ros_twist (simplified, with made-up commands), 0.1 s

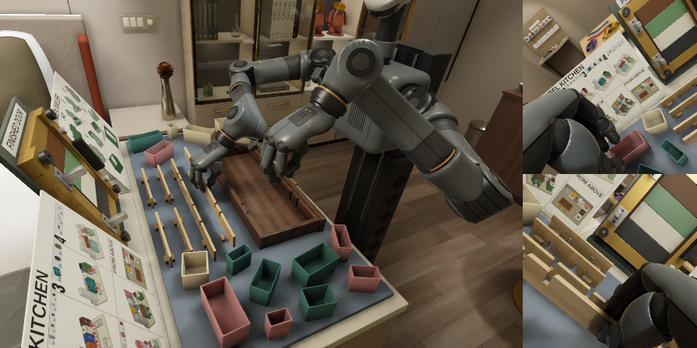R 604 -6 77, 7 1 -100, 100 6 7, 0, tips 17 38 123, 24 55 125, 6 54 124, -13 40 61. L 553 302 310, 0 0 -100, -100 0 0, 15, tips 17 -31 123, 25 -63 124, 6 -63 125, -13 -41 66. Base. Camera 826 705 632, -41 -72 -56, -89 45 7

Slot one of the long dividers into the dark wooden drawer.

right_twist: {linear: {x: 0.003, y: 0.001, z: 0.082}, angular: {x: 0.00, y: 0.00, z: 0.00}}
right_gripper: {position: 0.000}
right_thumb: {thumb_x: 0.000, thumb_y: 0.000, thumb_z: 0.000}
right_index: {index_x: 0.000, index_y: 0.000, index_z: 0.000}
right_middle: {middle_x: 0.000, middle_y: 0.000, middle_z: 0.000}
right_ring: {ring_x: 0.000, ring_y: 0.000, ring_z: 0.000}
left_twist: {linear: {x: 0.000, y: 0.000, z: 0.000}, angular: {x: 0.00, y: 0.00, z: 0.00}}
left_gripper: {position: 0.016}
left_thumb: {thumb_x: 0.000, thumb_y: 0.000, thumb_z: 0.000}
left_index: {index_x: 0.000, index_y: 0.000, index_z: 0.000}
left_middle: {middle_x: 0.000, middle_y: 0.000, middle_z: 0.000}
left_ring: {ring_x: 0.000, ring_y: 0.000, ring_z: 0.000}
cmd_vel: {linear: {x: 0.000, y: 0.000}, angular: {z: 0.00}}
